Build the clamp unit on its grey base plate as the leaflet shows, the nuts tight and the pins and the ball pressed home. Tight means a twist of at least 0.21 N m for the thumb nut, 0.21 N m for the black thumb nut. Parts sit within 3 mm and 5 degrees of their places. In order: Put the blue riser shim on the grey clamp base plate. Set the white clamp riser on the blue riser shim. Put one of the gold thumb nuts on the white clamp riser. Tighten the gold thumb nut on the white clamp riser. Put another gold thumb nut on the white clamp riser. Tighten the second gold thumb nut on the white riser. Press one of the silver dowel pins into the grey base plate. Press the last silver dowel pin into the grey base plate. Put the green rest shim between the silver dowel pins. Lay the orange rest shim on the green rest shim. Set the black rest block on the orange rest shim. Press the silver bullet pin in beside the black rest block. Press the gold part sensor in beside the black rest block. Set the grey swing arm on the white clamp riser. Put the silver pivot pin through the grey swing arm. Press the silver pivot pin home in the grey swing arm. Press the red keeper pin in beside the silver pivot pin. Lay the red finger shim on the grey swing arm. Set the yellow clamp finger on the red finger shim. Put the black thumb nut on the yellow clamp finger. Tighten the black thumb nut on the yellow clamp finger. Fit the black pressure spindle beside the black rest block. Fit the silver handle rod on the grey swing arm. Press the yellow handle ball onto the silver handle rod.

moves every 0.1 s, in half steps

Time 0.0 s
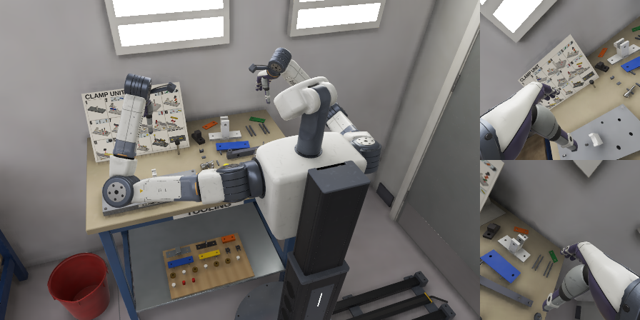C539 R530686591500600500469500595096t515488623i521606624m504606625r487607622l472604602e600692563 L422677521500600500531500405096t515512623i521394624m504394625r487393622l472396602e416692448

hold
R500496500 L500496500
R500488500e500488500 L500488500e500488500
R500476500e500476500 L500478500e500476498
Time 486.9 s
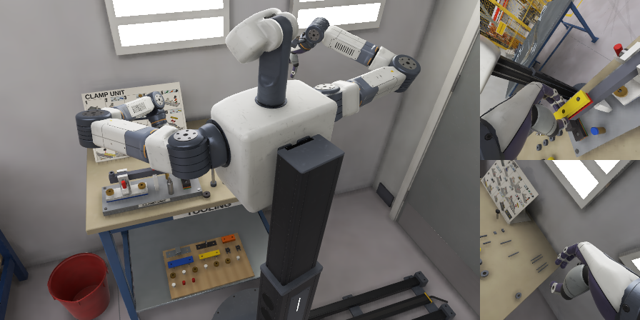C539 R552657584500600501432500573036t515521624i524572625m506572625r490540566l478539559e639630528 L438715513520598506471500596018t515470624i524437625m506437625r490457556l478458551e401645462

L502512500
L502510500
L500508500
hold
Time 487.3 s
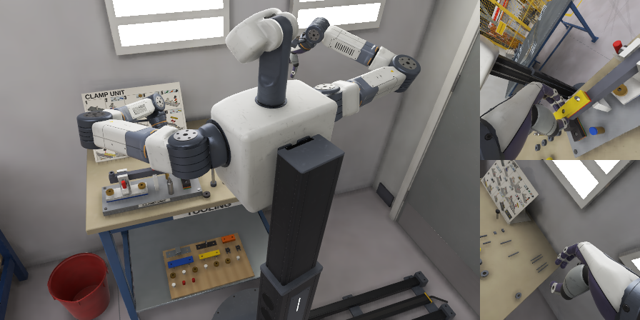C539 R552657584500600501432500573036t515521624i524572625m506572625r490540566l478539559e639630528 L438717513520598506471500596018t515470624i524437625m506437625r490457556l478458551e402646462

L500500500
hold
hold
hold
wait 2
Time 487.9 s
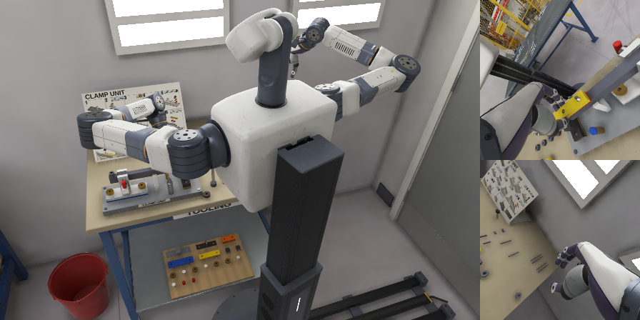C539 R552657584500600501432500573036t515521624i524572625m506572625r490540566l478539559e639630528 L438717513520598506471500596018t515470624i524437625m506437625r490457556l478458551e402646462

Lt502472489m500514494
Lt501486496i499507498m500507498
Lt500501500i500499500m499500500
Lt500502500i500498500m499498500
Lt500504500i500496500m500496500
L500500500t500507500i500492500m500492500r500502502l500501502
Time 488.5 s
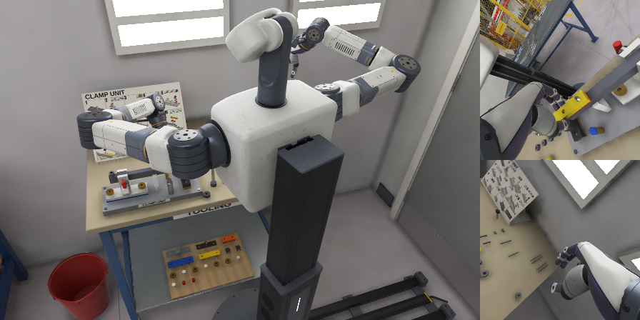C539 R552657584500600501432500573036t515521624i524572625m506572625r490540566l478539559e639630528 L438717513520598506471500596024t515473624i524434625m506434625r490457556l478458551e402646462

Lm501493500r500501504l500501503
Lt500504500i500497500m500496500r500502507l501503504
Lt500501500l501501505
Lr500500504
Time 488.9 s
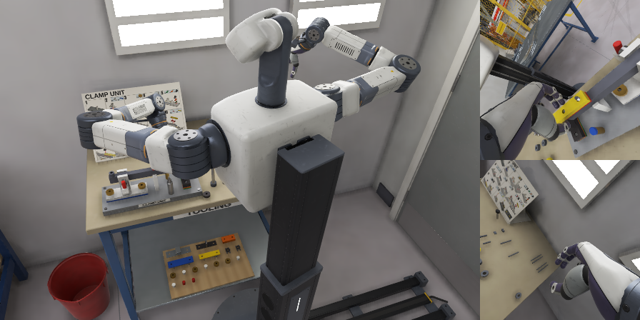C539 R552657584500600501432500573036t515521624i524572625m506572625r490540566l478539559e639630528 L438717513520598506471500596036t515479624i524428625m506428625r490459562l478461556e401646462

Lr500500502l500499503
L500494500r500500502l500500502
L500486500
L500478500r500500501
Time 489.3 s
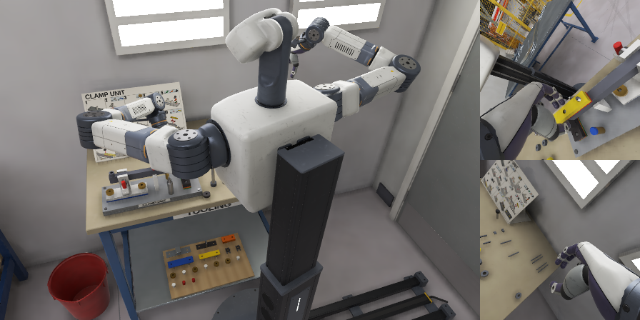C539 R552657584500600501432500573036t515521624i524572625m506572625r490540566l478539559e639630528 L438716513520598506471500596035t515479624i524429625m506428625r490459565l478461559e401645462

L500474500r500501501l501500501
L500478500
L500484500
L500492500
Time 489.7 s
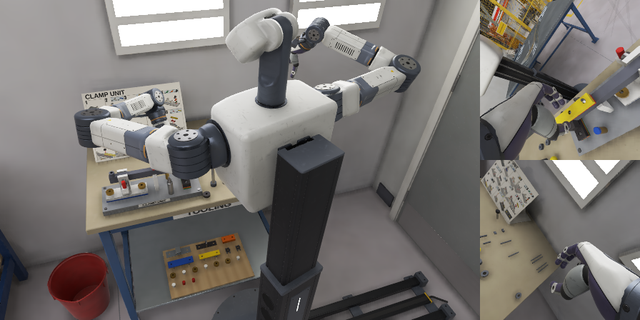C539 R552657584500600501432500573036t515521624i524572625m506572625r490540566l478539559e639630528 L438711513520598506471500596035t515479624i524429625m506428625r490460566l479461560e401644462

L500496500
hold
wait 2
Lt500501501i499497501m500501500
Lt500509502i498488503m500511494
